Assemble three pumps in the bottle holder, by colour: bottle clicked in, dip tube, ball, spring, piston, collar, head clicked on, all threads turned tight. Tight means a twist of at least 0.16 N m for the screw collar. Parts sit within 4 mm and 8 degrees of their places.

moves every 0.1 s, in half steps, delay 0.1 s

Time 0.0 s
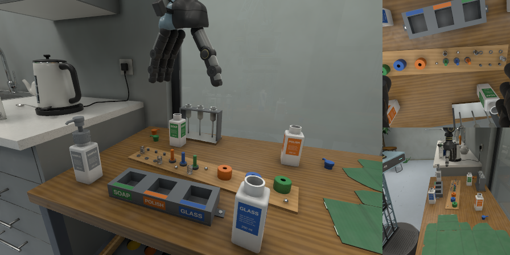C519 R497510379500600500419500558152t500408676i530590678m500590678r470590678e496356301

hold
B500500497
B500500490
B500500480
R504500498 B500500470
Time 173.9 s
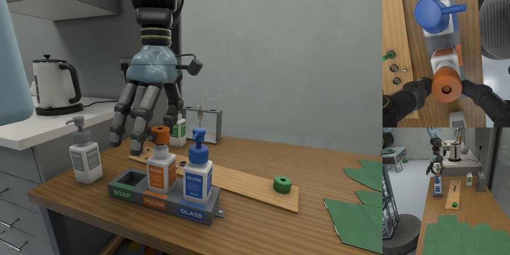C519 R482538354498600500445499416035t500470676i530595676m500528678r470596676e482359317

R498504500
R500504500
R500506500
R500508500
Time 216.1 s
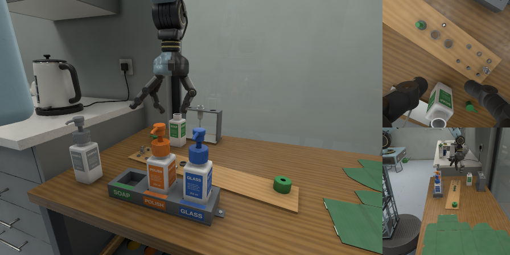C519 R485539413500600499400500495052t500461676i530625656m500537678r470624657e463378345

R503522611502496500500e503570552
R503522594502496500500e504564544
R503514568
R504508544504498499500
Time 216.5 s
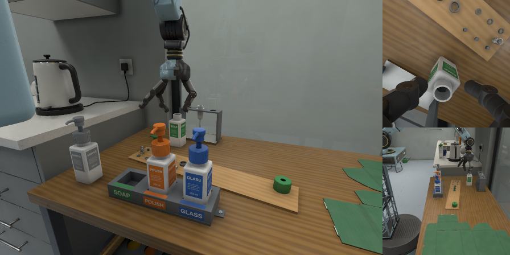C519 R486544436500600499400499493052t500461676i530625657m500537678r470624657e464393357

R503502520
hold
hold
R500500498500500500500
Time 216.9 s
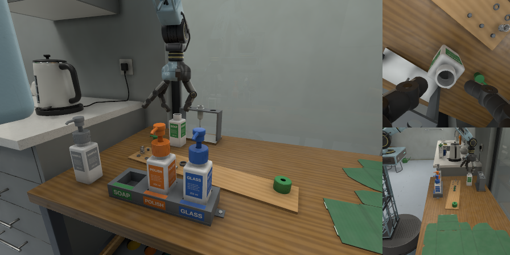C519 R486545442500600500400500492052t500461676i530625657m500537678r470624657e464397359

hold
hold
R500520500
R500540498
R502544498
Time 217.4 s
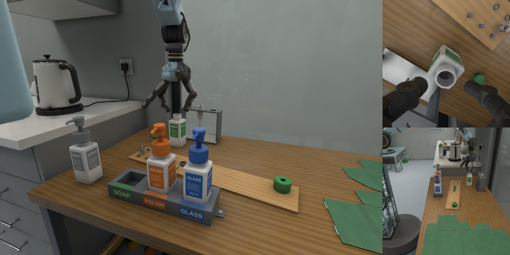C519 R486546442500600500400500492052t500461676i530625657m500537678r470624657e464398359

R500528500
R500512500
hold
hold
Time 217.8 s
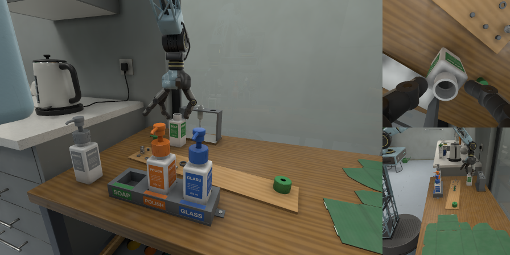C519 R486552442500600500400500492052t500461676i530625657m500537678r470624657e465402362

hold
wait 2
Rt500502500m500497500
R500502500t500505500m500494500
Rt500505500
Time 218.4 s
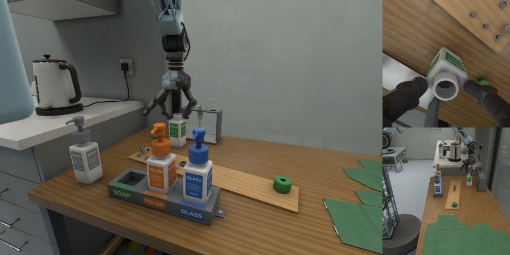C519 R486553442500600500400500492048t500463676i530625657m500534678r470624657e465402362

Rt500505500m500494500
Rt500505500m500494500
Rt500505500m500494500
Rt500501500m500498500
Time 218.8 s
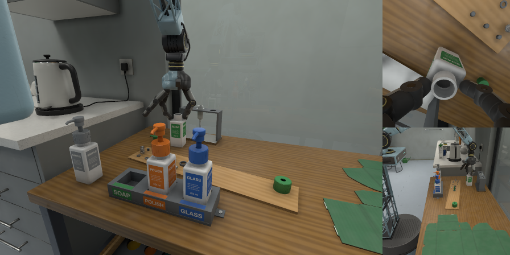C519 R486553442500600500400500492038t500467676i530625657m500529679r470624657e465402362

Rt500507498i500497503m500488496r500498502
Rt500514495i500493506m500478491r500493506
R500494498t500519493i500493506m500471488
R496472488i500492506r500492506
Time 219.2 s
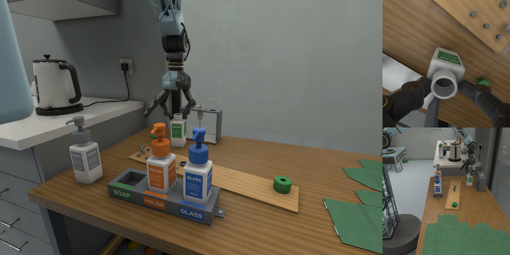C519 R486553442500600500400500492034t500469676i530621661m500527678r470620661e465402362

R491448475500498498500t500518494i500492506r500492506
R478438440498496498500i500492506r500492506
R468444410496496499500i500492505r500492505e469418450
R461452390494496499500i500492505r500492505
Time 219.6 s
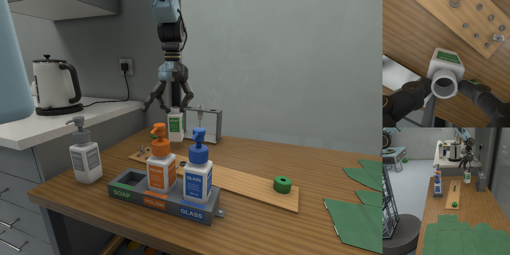C519 R483543434501600500401500490034t500470675i530611668m500527678r470611668e463393357

R458458385494494497500i500492505r500492505
R456470383492494497500i500492504r500492505
R457480379492494497500
R455490377492494499500e469448450
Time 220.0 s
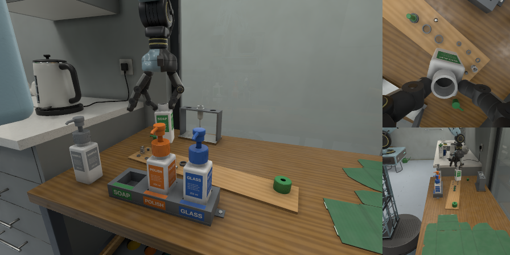C519 R475535410502600496401502486034t500470675i530601674m500527678r470601674e457376344

R455496377492494499500i500495502e468454454
R455500379492496499500e468460458
R458502381494496499500
R458502383494494499500
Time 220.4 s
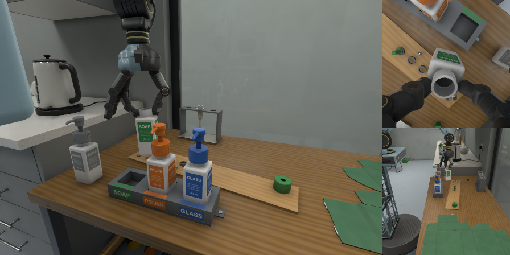C519 R465534385504600492402502483034t500470675i530596676m500527678r470599675e450366334

R461504392494494499500
R474518431494498499500
R488534469
R497528494
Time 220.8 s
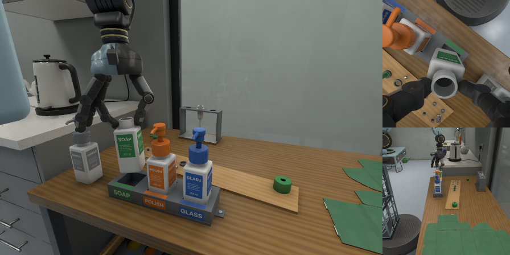C519 R459537366505599490402503480034t500470675i530595676m500527678r470599675e446361328

R500512498498500500500
hold
hold
hold
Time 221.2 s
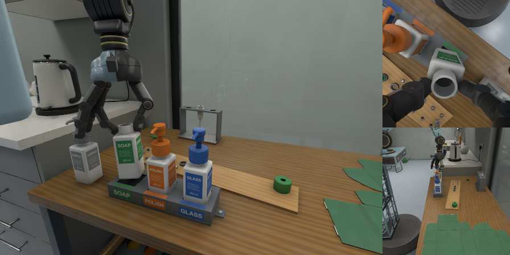C519 R458539366505599489402503480034t500470675i530595676m500527678r470599675e446363331

hold
hold
R500500502500510500500
R501500504500524498500
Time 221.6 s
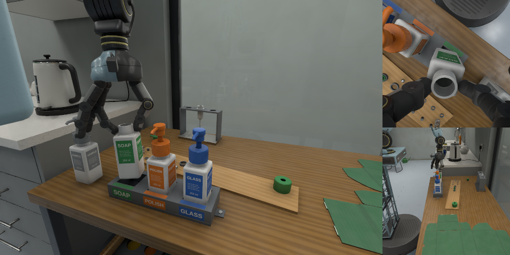C519 R458540366505599489402503480034t500470675i530595676m500527678r470599675e446363331

R501500506500532498500
R499500506500536498500
R499500506500534498500e482506504
R499502504500528498500
